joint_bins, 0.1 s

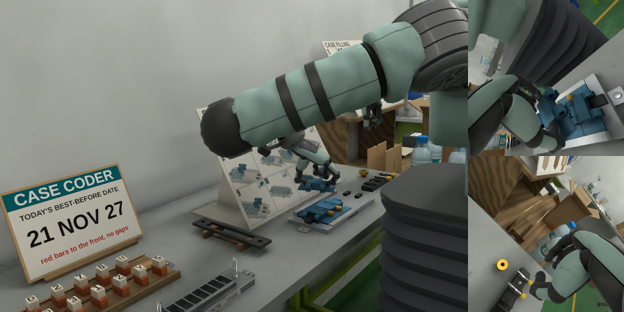R joints 89 65 -94 130 130 -135 -137, 353 -269 153, 0 0 -100, 0 -100 0, 11, tips 15 23 91, 14 56 92, 6 37 62. L joints 59 45 -65 107 132 -89 -72, 331 62 83, 9 -24 -97, 92 38 0, 24, tips 13 -15 91, 13 -64 91, 5 -38 53. Torso joints 310. Base. Camera -141 850 395, 66 -71 -25, -74 -67 -5

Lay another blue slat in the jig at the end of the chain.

128 128 128 128 128 128 128 34 128 128 128 128 128 128 128 128 128 134 110 123 115 130 121 123 27 128 128 128 128 128 128 128 128 128 128 128 128 128
